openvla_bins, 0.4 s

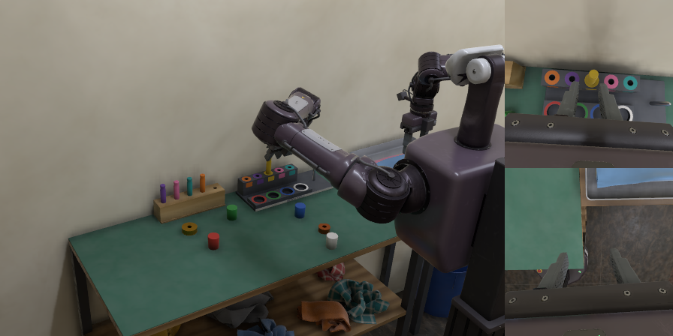R 507 -63 1894, -4 87 49, 82 -26 52, 60. L 66 -39 1914, -32 47 82, 86 -22 46, 28. Base. Camera 1038, 4 -87 -49

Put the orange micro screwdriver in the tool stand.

128 128 128 128 128 128 138 79 138 96 128 128 128 65 128 128 128
